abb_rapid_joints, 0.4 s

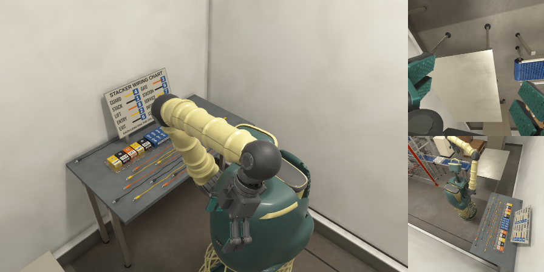R joints 157 5 91 81 -43 -107 100, 395 201 1558, 32 -11 -94, 33 94 0, 112. Torso joints 605. Base. Camera 706 508 2212, -49 -60 -63, -78 62 1
MoveAbsJ [157.4,5.1,90.9,81.3,-43.0,-107.2,99.8], vmax, fine, tool0;
g_MoveTo 111.9;
Set_torso [605.5];
Set_base [0.0,0.0,0.0];

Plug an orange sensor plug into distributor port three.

MoveAbsJ [157.5,5.2,90.8,81.4,-42.9,-107.2,99.9], vmax, fine, tool0;
g_MoveTo 112.0;
Set_base [-0.3,0.1,-7.8];
